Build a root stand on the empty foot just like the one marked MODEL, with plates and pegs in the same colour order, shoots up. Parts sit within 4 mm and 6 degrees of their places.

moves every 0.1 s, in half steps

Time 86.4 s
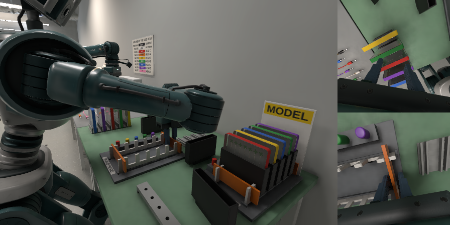C517 R504584411502600500584499555022e517526337 L432541477500600500487500401050e364493509

R500498500 L504500500
R500480500 L525502501500496500500
R500462500 L548506501500490500500e546474502
R501452498 L573514502499484502500e572468501
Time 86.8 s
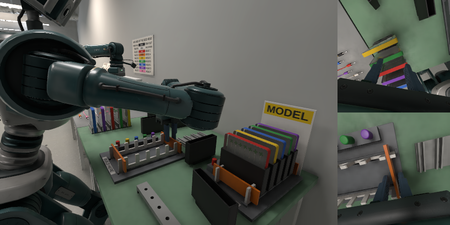C517 R504578411502600500584498555022e517524337 L439542477500600500492500400050e369491510

R503450495 L593520504500482500500e589472499
R508454475500502500500 L602524505500480500500e596478495
R513460452500504500500 L605526504501480498500
R520462428500504500500 L605526504501480498500
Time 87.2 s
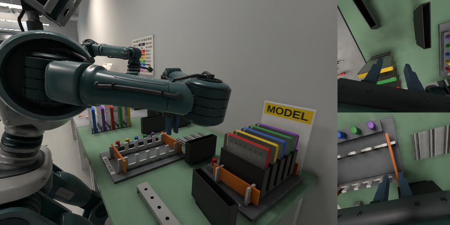C517 R506569403502600500585498553022e518520331 L461547478500600500506500400050e390486508

R524462417499504502500e489472417 L605526504501480498500
R524464409499506502500 L605526504501480498500
R524464409500506500528 L605528504501478498500
R524464409499506502500 L606526502499478497500
